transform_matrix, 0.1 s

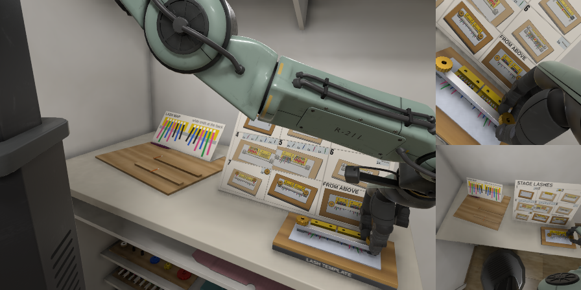R 58 -601 56, 2 -1 -100, 91 -42 2, 15, tips 19 40 148, 31 73 150, 7 74 149, -13 52 67. Base. Camera -353 -258 384, 94 -8 -32, -8 -100 3
matrix: 0.421 0.907 0.018 0.058 0.907 -0.421 -0.008 -0.601 0.000 0.020 -1.000 0.056; gripper: 0.015; thumb: 0.019 0.040 0.148; index: 0.031 0.073 0.150; middle: 0.007 0.074 0.149; ring: -0.013 0.052 0.067
base: 0.000 0.000 0.000

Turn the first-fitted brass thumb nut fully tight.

matrix: 0.475 0.880 0.018 0.058 0.880 -0.475 -0.009 -0.602 0.001 0.020 -1.000 0.056; gripper: 0.000; thumb: 0.023 0.072 0.135; index: 0.028 0.058 0.144; middle: 0.007 0.058 0.142
